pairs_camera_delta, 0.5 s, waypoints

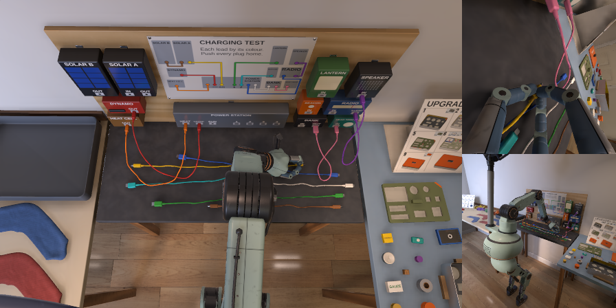R 239 36 1154, 79 7 61, 45 61 -65, 3, tips 0 -12 145, 4 2 142, -8 9 145. Base. Camera 1877, 1 -35 -94

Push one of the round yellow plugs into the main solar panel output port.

position x=+25 y=-34 z=-82 rotation rx=+0.0 ry=+0.0 rz=+0.0 grip=-3 thumb thumb_x=+0 thumb_y=+8 thumb_z=-3 index index_x=-4 index_y=-2 index_z=-2 middle middle_x=+9 middle_y=-10 middle_z=-6 | base forward=+0 left=+0 turn_left=+0.0
